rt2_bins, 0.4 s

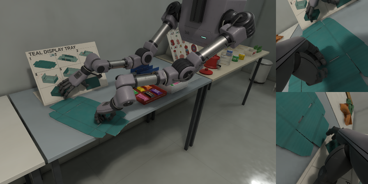R 693 -312 787, 7 -39 -92, 96 27 -4, 96, tips 17 -38 106, 29 132 105, 5 133 105, -19 134 101, -45 125 81. L 648 8 774, -3 -10 -99, -48 87 -8, 10, tips 16 -40 121, 22 -63 124, 5 -67 124, -12 -65 121, -32 -66 110. Base. Camera 997 718 1378, -52 -70 -49, -82 57 6

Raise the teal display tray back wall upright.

0 128 128 128 128 128 128 0 127 129 128 128 128 128 128 128 128 128 128 128 128 128 130 128 128 128 128 128 128 202 128 132 129 128 126 129 128 128 128 128 130 128 128 130 128 128 128 128
